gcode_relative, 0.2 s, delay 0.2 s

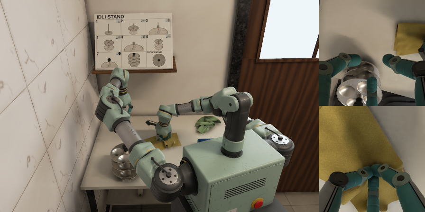R 630 19 29, 32 -3 -95, 41 -90 16, 0, tips 0 -6 146, 7 2 148, -7 7 146. L 639 227 218, 0 0 -100, 52 -86 0, 39, tips 0 27 147, 24 -14 146, -24 -14 147. Base. Camera -493 425 959, 81 -28 -51, -34 -94 -2

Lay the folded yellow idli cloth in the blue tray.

T1 G91 G1 X0.1 Y0.2 Z2.3
T2 G91 G1 X0.0 Y0.0 Z0.0 A0.0 B0.0 C0.0 S39.6
